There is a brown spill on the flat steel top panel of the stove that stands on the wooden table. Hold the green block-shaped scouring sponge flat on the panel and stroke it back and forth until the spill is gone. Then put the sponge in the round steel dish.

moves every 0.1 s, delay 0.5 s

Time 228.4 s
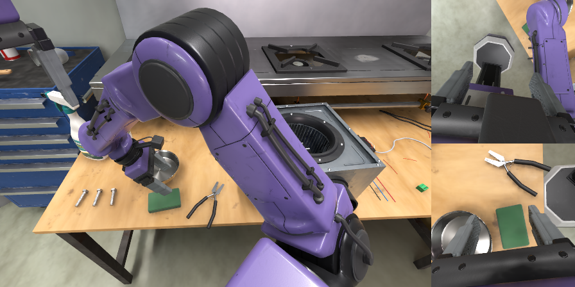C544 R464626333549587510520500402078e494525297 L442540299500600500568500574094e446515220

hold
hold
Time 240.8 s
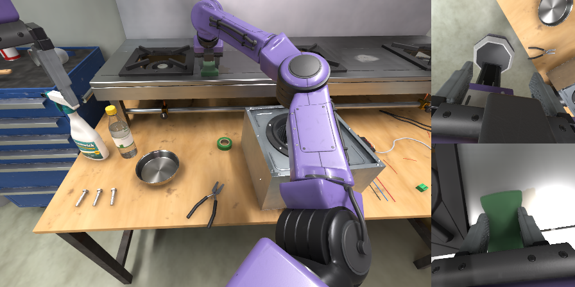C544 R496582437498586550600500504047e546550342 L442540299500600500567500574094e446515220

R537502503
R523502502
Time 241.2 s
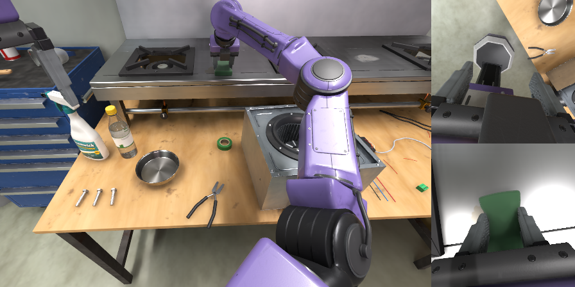C544 R513582438498586550600500504047e558552341 L442540299500600500568500574094e446515220

hold
hold
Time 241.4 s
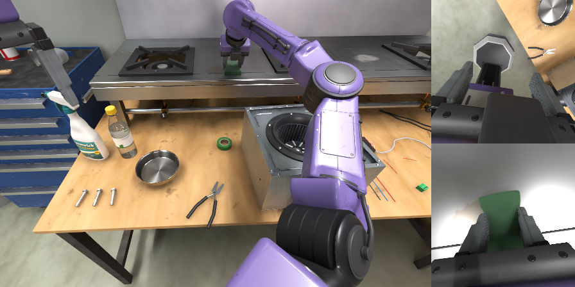C544 R519582438498586550600500504047e562554340 L442540299500600500568500574094e446515220

R501492495
R500483486e508500497
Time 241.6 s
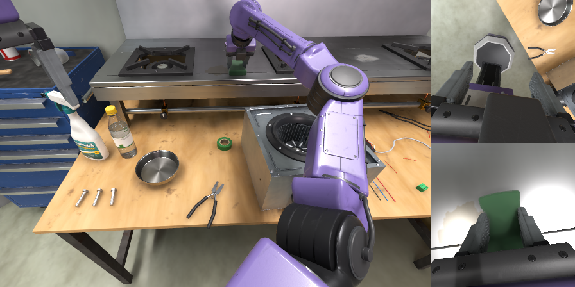C544 R522582439498586550600500504047e563554340 L442540299500600500568500574094e446515220

R495474471e516501494
R489469457
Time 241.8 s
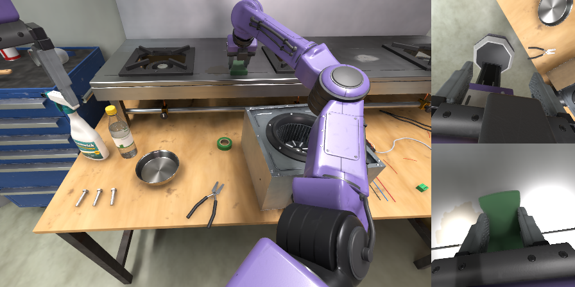C544 R522582439498586550600500504047e564555340 L442540299500600500568500574094e446515220

R482474445
R477482438
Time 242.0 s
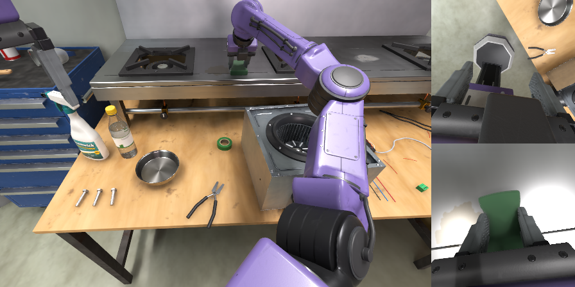C544 R522581438498587550600500504047e564554340 L442540299500600500568500574094e446515220

R473491435e519513494
R472495435e514513496
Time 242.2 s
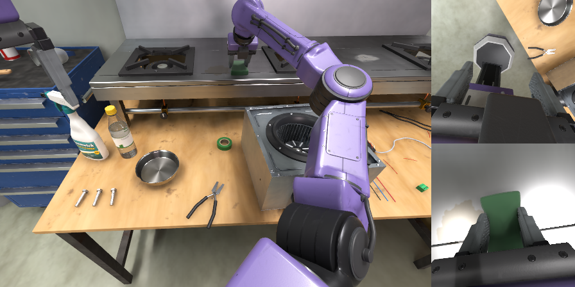C544 R522579435498587550600500504047e566555339 L442540299500600500568500574094e446515220

R472497434e509511498
R472497434e507507498
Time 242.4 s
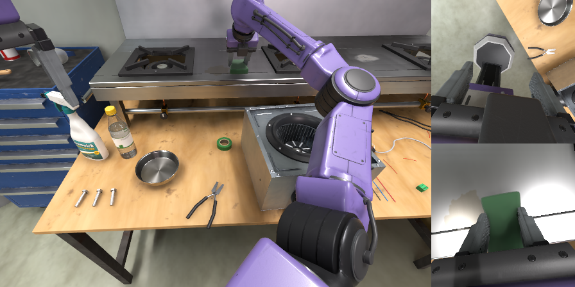C544 R519573425498586550600500504047e569555338 L442540299500600500567500574094e446515220

R471497433e503502499
R471497434e499497500
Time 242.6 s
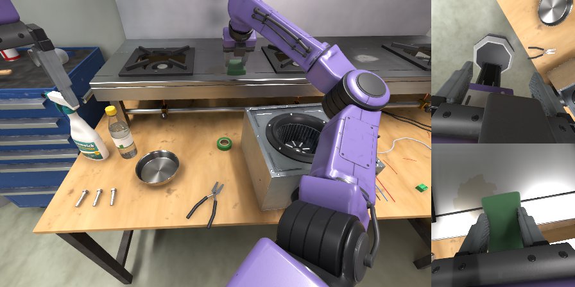C544 R516572418498586551600500504047e573557336 L441540299500600500567500574094e446515220

R471498434e496493500
R469500435
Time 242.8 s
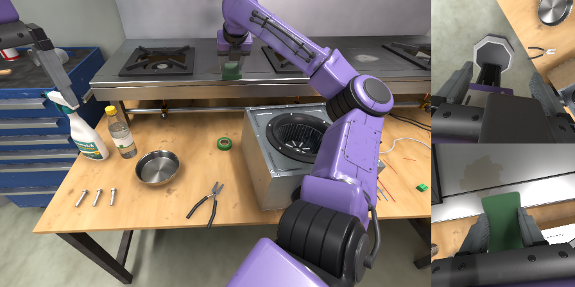C544 R511572407498586551600500504047e575559336 L442540298500600500567500574094e446515220

R467505437
R463512440
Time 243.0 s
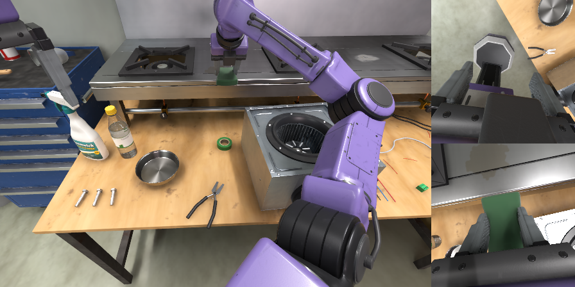C544 R507571397498586551600500504047e576560335 L442540299500600500568500574094e446515220

R460524449
R457535459
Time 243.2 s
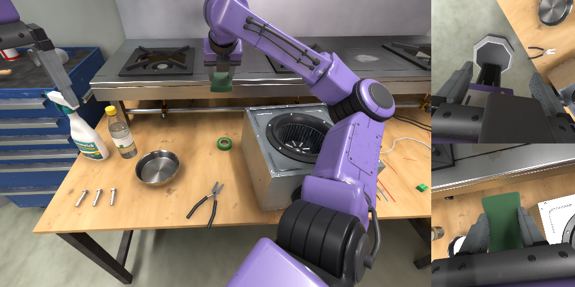C544 R503571387498586551600500504047e576560336 L442540299500600500568500574094e446515220

R455545472
R455552482
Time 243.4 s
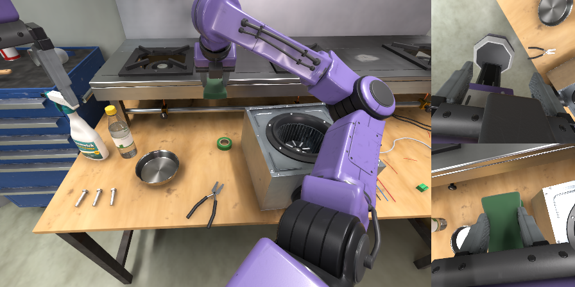C544 R498571377498586551600500504047e574557335 L442540299500600500568500574094e446515220

R455556490
R456557494
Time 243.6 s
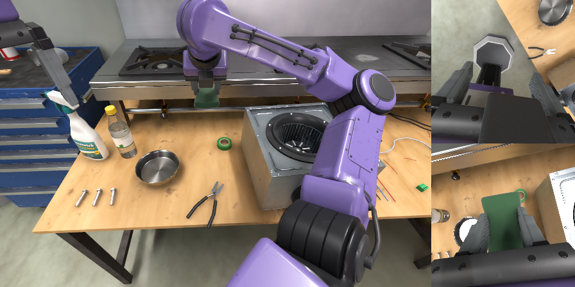C544 R492573369498586551600500504047e572553336 L442540299500600500568500574094e446515220

R456558496
R457558497
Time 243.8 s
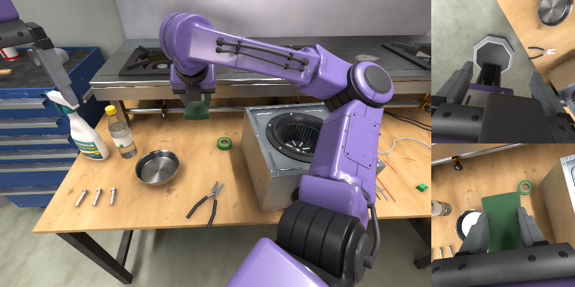C544 R485579363499586551600499504047e568550336 L442540299500600500568500574094e446515220

R457558498e453507511
R457558498e452511510
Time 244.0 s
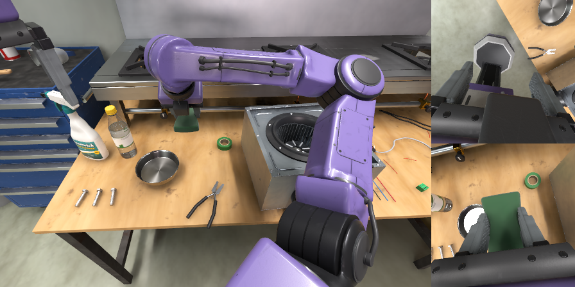C544 R476590361499586550600499503047e562548338 L442540299500600500568500574094e446515220

R460554498e454513508
R464548497e458512505
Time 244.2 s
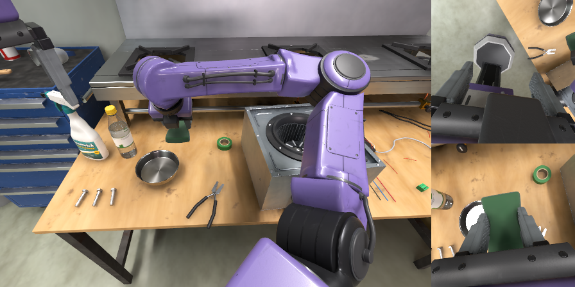C544 R470599361499587550600499503047e556547339 L442540299500600500568500574094e446515220

R471538497e467510503
R478528498e475509502
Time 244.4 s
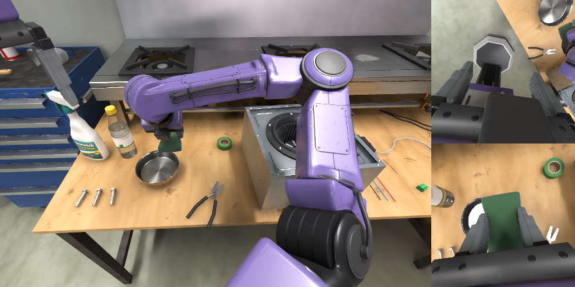C544 R465606361499587550600499503047e548548341 L442540299500600500568500574094e446515220

R486518498
hold
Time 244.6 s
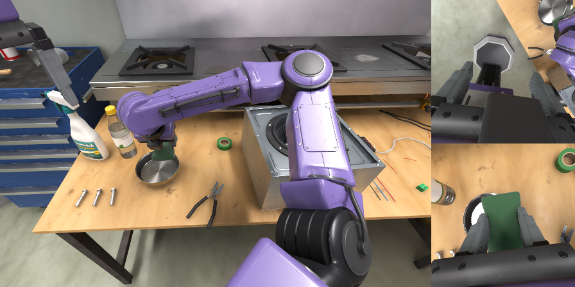C544 R459614361499587550600499503047e541549342 L442540299500600500568500574094e446515220

hold
hold
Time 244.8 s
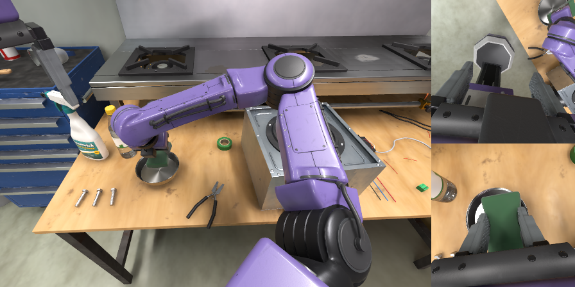C544 R454621360499587550600499503047e535551343 L442540299500600500568500574094e446515220

hold
R500505503
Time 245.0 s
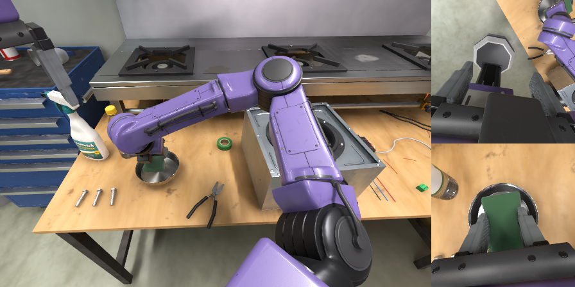C544 R451625360499587550600499504047e531552343 L442540299500600500568500574094e446515220

R500512507
R501523509
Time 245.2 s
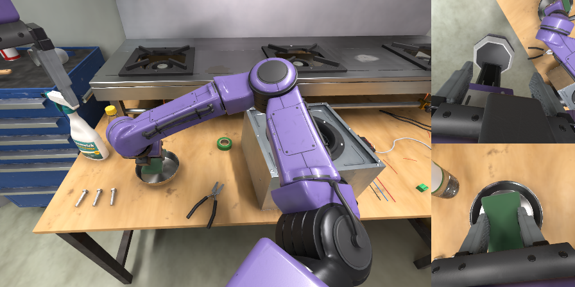C544 R450626360499587550600499504047e530553343 L442540299500600500568500574094e446515220

R501531509
R500532507
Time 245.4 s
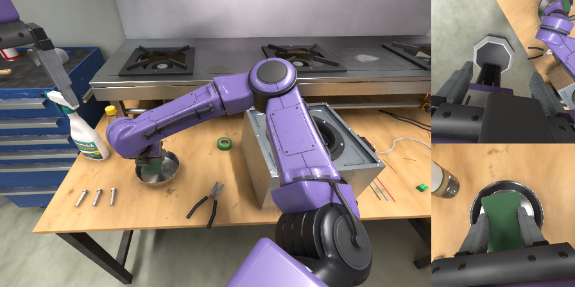C544 R450626360498587550600500504047e530553343 L442540299500600500568500574094e446515220

R500529504e495515504
R500521501
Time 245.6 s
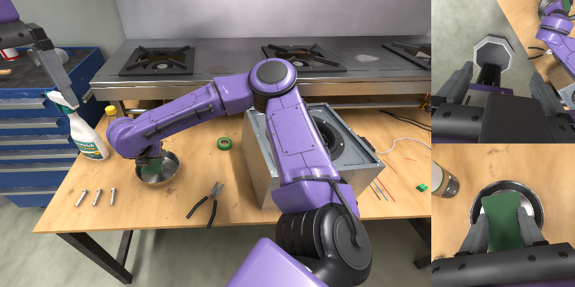C544 R450628361498587550600500504047e530553343 L442540299500600500568500574094e446515220

R500515499
hold
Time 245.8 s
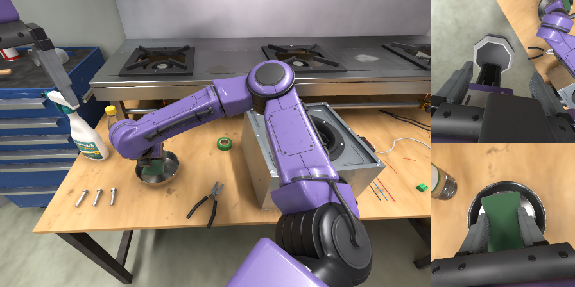C544 R450631362498587550600500504047e530555344 L442540299500600500568500574094e446515220

R500504500
hold
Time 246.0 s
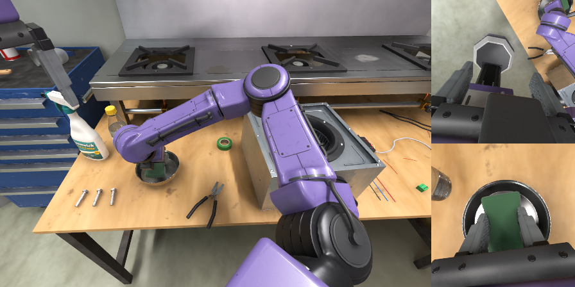C544 R450636363499587550600500504047e528557344 L442540299500600500568500574094e446515220

hold
hold
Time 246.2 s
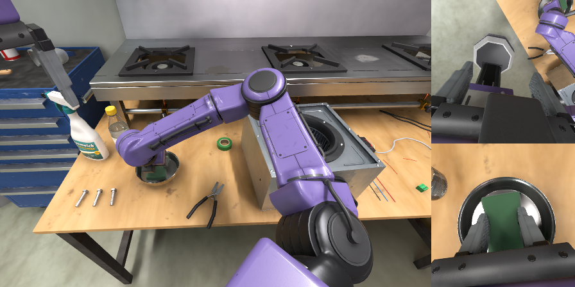C544 R450639363498587550600500504047e528559345 L442540299500600500568500574094e446515220

R500501500500500500531
hold
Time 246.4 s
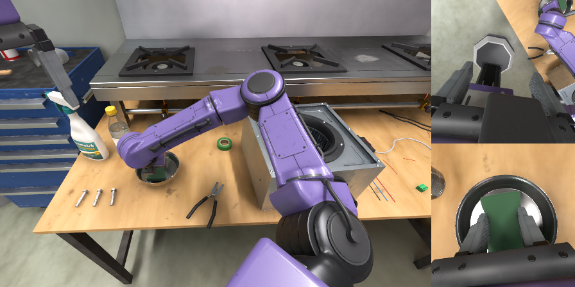C544 R450640363498587550600500504047e528560345 L442540299500600500568500574094e446515220

R500500500
hold
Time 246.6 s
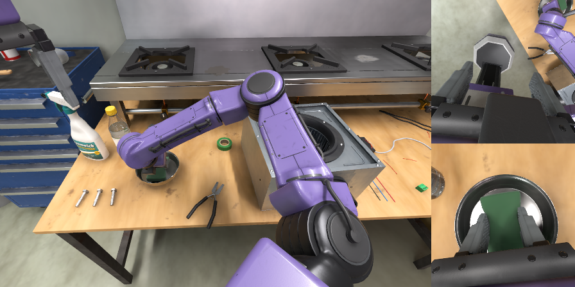C544 R450640363498587550600500504047e528560345 L442540299500600500568500574094e446515220

R500498499
R500490498
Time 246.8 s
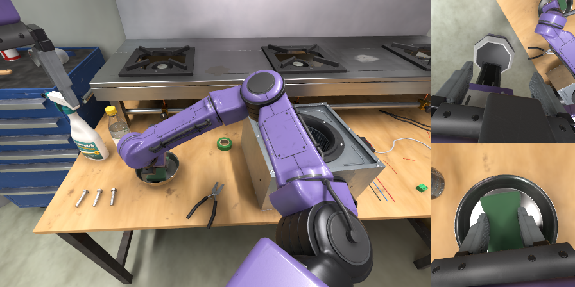C544 R450640363498587550600500504065e528560345 L442540299500600500568500574094e446515220

R500479496
R500463492
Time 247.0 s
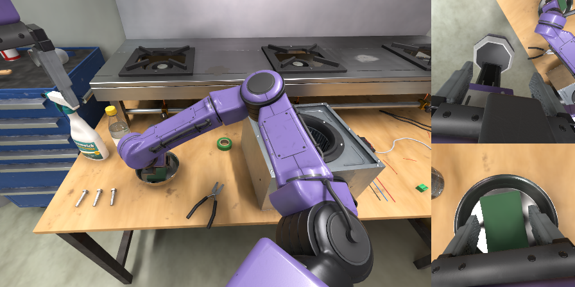C544 R450641363498587550600500504078e528560345 L442540299500600500568500574094e446515220

R501451486500500500516e510478494
R501444479e510474492
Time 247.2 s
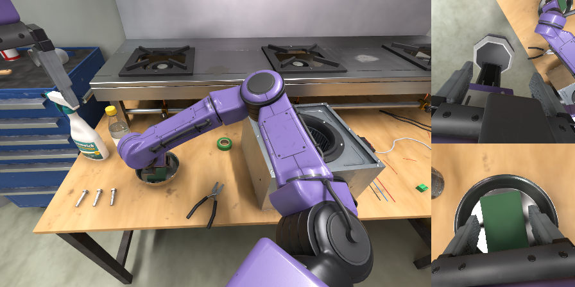C544 R450640363498587550600500504078e528560345 L442540299500600500568500574094e446515220

R501443473e508474491
R501448471
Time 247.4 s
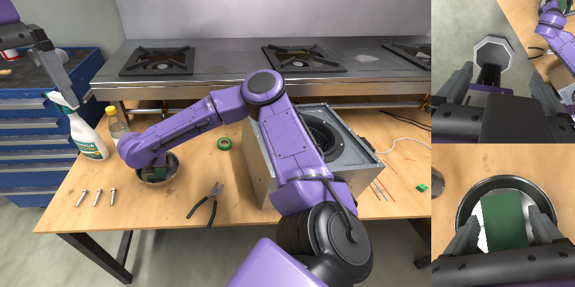C544 R450638363498587550600500504078e528559344 L442540299500600500568500574094e446515220

R501455472
R501465476
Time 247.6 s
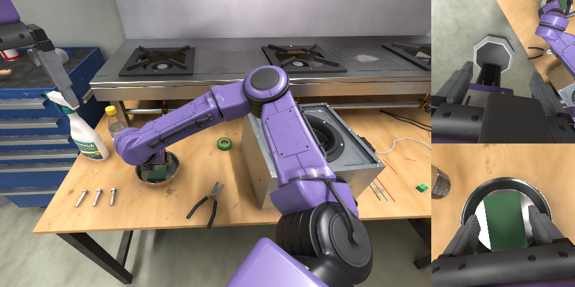C544 R450631361498587550600500504092e530555344 L442540299500600500568500574094e446515220

R501473482
R501484489
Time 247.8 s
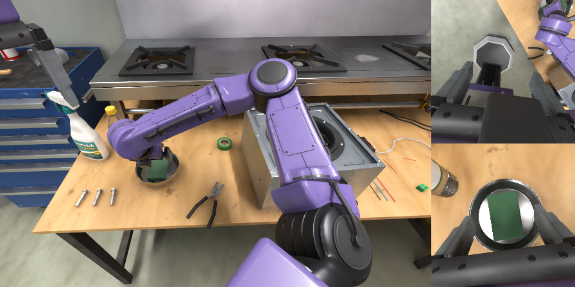C544 R450622357498587550600500504094e531551342 L442540299500600500568500574094e446515220

R500492494
R500497498
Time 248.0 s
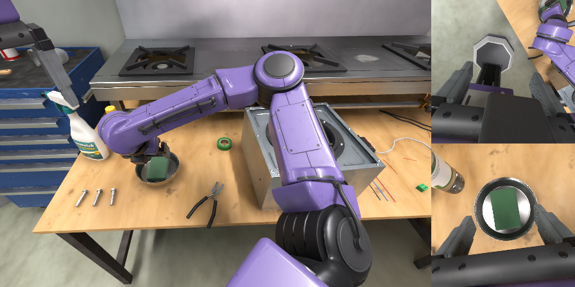C544 R451613352498587550600500504094e532547341 L442540299500600500568500574094e446515220

hold
hold
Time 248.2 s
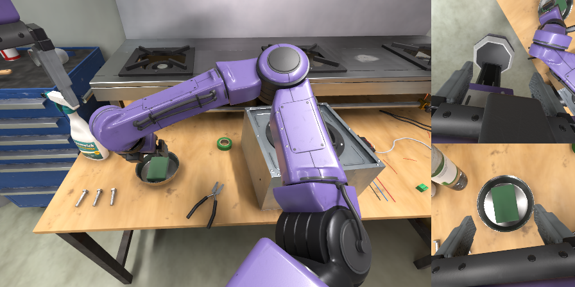C544 R451610350498586550600500504094e532544339 L442540299500600500568500574094e446515220

hold
hold
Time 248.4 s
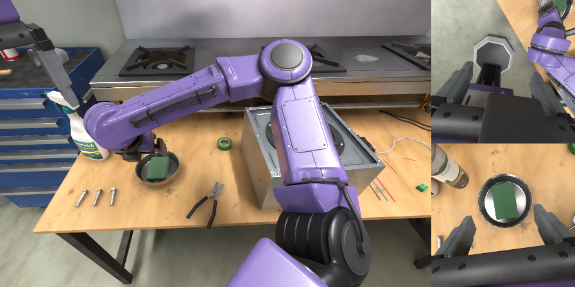C544 R451608348498587550600500504094e532543339 L442540299500600500568500574094e446515220

hold
hold
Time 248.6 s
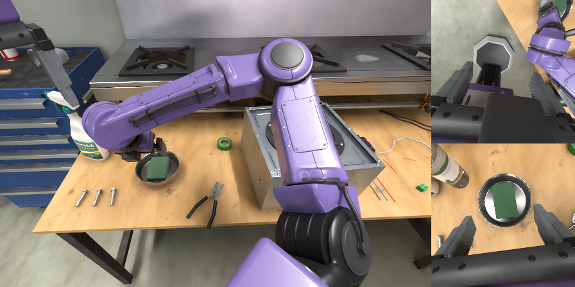C544 R451608348498587550600500504094e532543339 L442540299500600500568500574094e446515220

hold
hold
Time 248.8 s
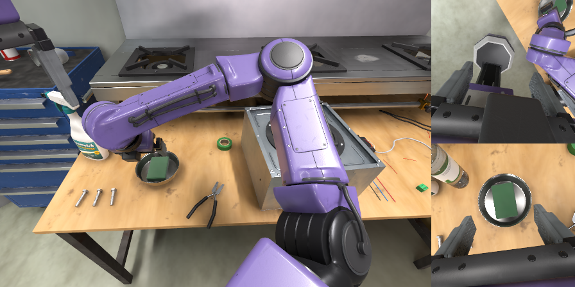C544 R451608348498587550600500504094e532543339 L442540299500600500568500574094e446515220

hold
hold
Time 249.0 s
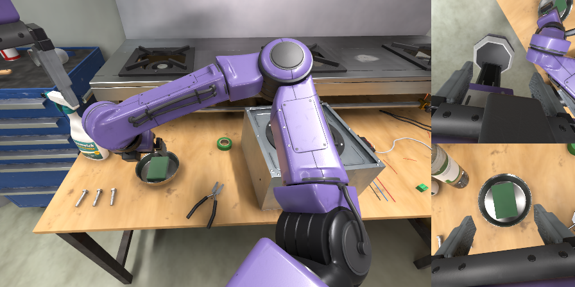C544 R451608348498587550600500504094e532543339 L442540299500600500568500574094e446515220

hold
hold
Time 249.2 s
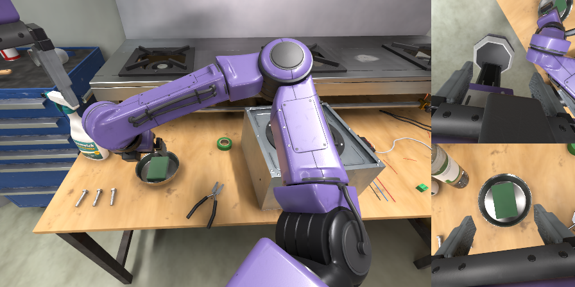C544 R451608348498587550600500504094e532543339 L442540299500600500568500574094e446515220

hold
hold
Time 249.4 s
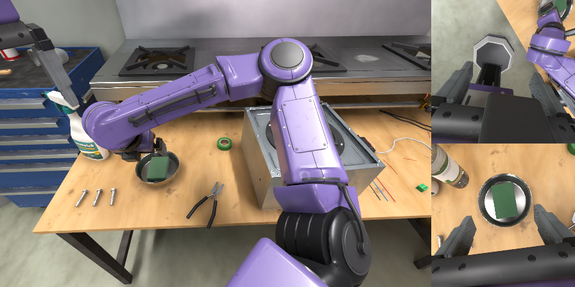C544 R451608348498587550600500504094e532543339 L442540299500600500568500574094e446515220

hold
hold
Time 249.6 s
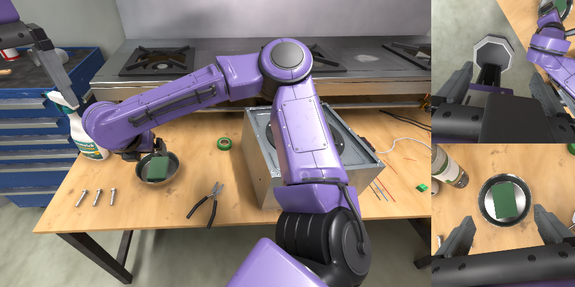C544 R451608348498587550600500504094e532543339 L442540299500600500568500574094e446515220

hold
hold
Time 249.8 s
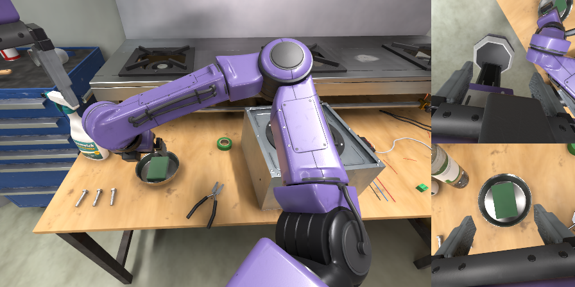C544 R451608348498587550600500504094e532543339 L442540299500600500568500574094e446515220

done
